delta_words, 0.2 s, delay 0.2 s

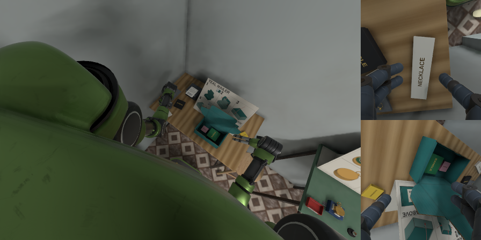R 406 782 215, -34 83 44, -89 -44 12, 96, tips 0 -58 145, 12 56 147, -12 56 147. L -125 903 531, 0 100 6, -82 4 -58, 57, tips 0 38 145, 12 -36 147, -12 -36 147. Base. Camera 974, 0 91 42, 100 0 0

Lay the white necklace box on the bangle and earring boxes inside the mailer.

R away 1 open 1t500499500i500500500m500500500 L left 1 down 15 tipnear 4 ccw 1t500500501i500500500m500500500 B500500500
